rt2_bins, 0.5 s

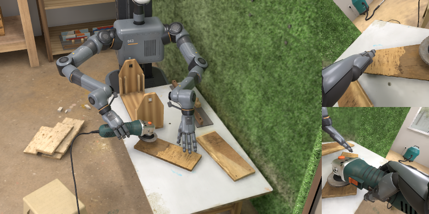R 687 -214 420, 2 33 -94, 95 27 11, 39, tips 24 13 126, 26 77 125, 6 60 124, -13 57 119. L 729 88 368, -23 1 -97, -97 10 23, 27, tips 58 -103 74, 33 -142 96, 6 -150 106, -22 -144 97. Base. Camera 2218 -426 1711, -78 20 -59, 24 97 1

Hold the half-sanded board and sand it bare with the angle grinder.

0 128 128 128 128 128 128 191 128 128 128 128 128 128 128 128 128 128 130 129 128 128 128 128 128 128 184 128 128 128 128 128 128 128 128 128 128 128 128 128 128 128
